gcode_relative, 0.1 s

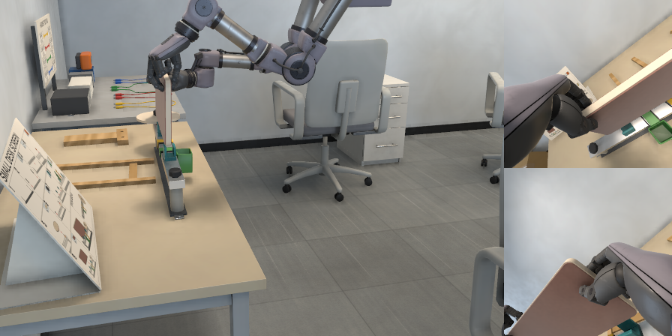R 602 -58 1022, 25 97 2, 96 -25 8, 13, tips 15 35 124, 22 62 125, 5 62 125, -12 43 56, -28 40 51. L 575 256 1062, -1 0 -100, -100 -9 1, 12, tips 15 -32 125, 21 -59 125, 5 -59 125, -12 -43 55, -28 -40 51. Base. Camera 543 1683 1336, -13 -93 -34, -99 14 -1

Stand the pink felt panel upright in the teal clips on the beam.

T1 G91 G1 X-0.2 Y0.4 Z-0.3 A0.0 B0.0 C0.0 S0.0
T2 G91 G1 X0.2 Y0.2 Z-0.5 A0.0 B-0.2 C-0.1 S0.0
